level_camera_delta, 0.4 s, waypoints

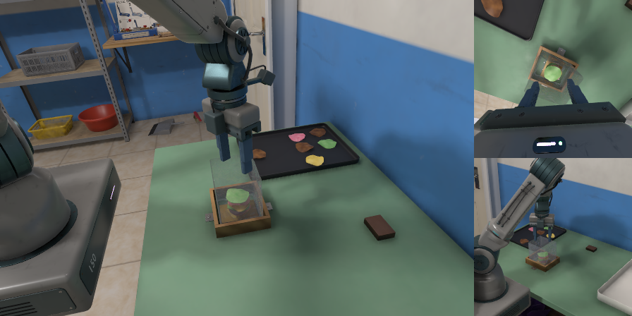R -31 317 495, 1 100 -1, 64 -1 -77, 57. Base. Camera 451, -5 53 85, 100 9 0

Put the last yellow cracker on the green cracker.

R570488560500493500500 B500500500
